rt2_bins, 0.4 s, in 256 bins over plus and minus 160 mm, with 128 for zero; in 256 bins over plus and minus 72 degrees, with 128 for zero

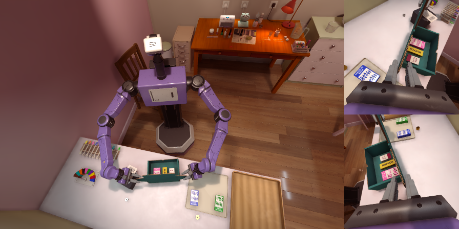R 657 -201 938, 12 70 -71, 98 -17 -1, 24. L 648 114 939, 16 -68 -71, -97 -23 1, 24. Base. Camera 830 133 2028, -52 -7 -85, 2 100 -10

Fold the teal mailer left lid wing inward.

0 128 128 128 128 127 128 201 128 128 128 128 128 128 200 128 128 128
